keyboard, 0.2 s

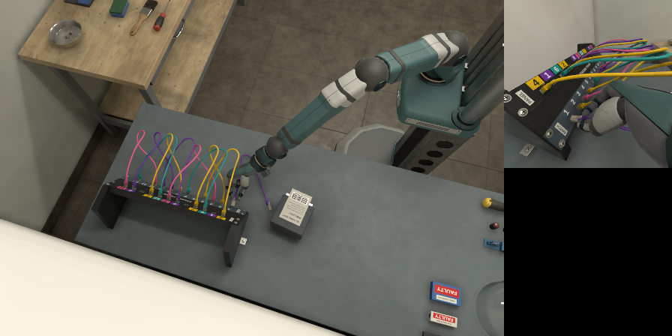R -121 1168 371, -19 70 -69, -96 3 29, 2, tips 15 35 124, 16 58 126, 6 45 63. Base. Camera 2090, -5 93 38, 100 5 0

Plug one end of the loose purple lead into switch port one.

> a4 f1 s1 i2 l3 x2
